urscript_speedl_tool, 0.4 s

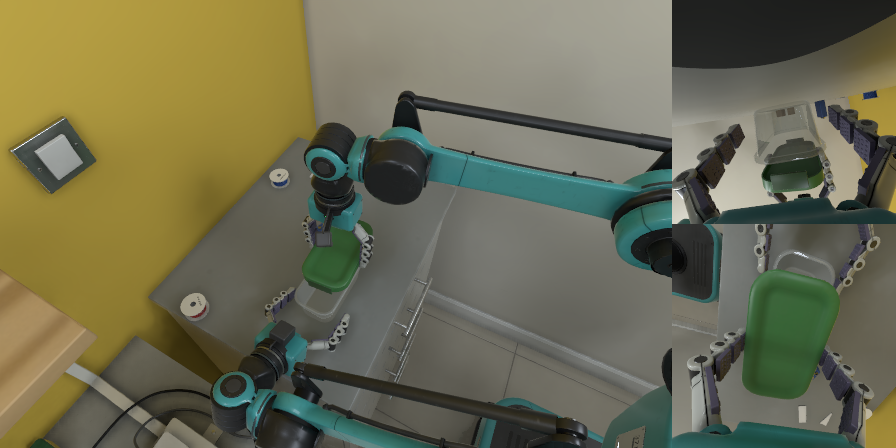R -24 615 426, 0 100 -1, -90 0 43, 96. L -68 698 355, 45 37 81, -87 0 49, 116. Camera 720, -4 78 63, 100 5 0

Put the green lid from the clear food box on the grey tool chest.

speedl(in_tool([-0.228, -0.028, 0.033, 0.00, -0.02, -0.40]), a=5) # right
rq_move(70) # right
speedl(in_tool([-0.021, 0.008, -0.094, 0.03, 0.37, 0.10]), a=5) # left
rq_move(9) # left
